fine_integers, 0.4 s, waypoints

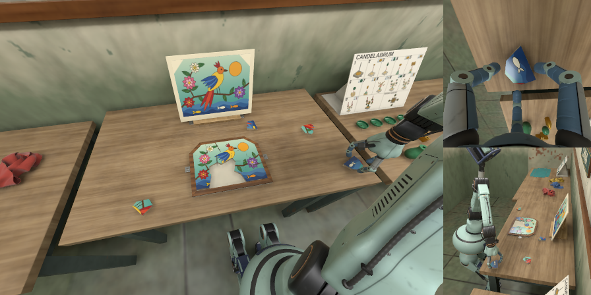R 252 -397 33, 0 1 -100, 83 -56 -1, 66, tips 0 -41 147, 35 20 146, -35 20 147. Base. Head -10 55. Camera 50 197 561, 57 -10 -82, -17 -98 0
25186,-39656,3344,-27672,-14676,-12,6559,0,-4100,14667,3547,2033,14643,-3504,2031,14651,0,0,0,-1758,9584

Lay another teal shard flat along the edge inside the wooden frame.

25288,-39655,2349,-27673,-14702,2,6291,0,-3811,14669,3311,1887,14644,-3264,1890,14653,0,3,0,-1743,9591
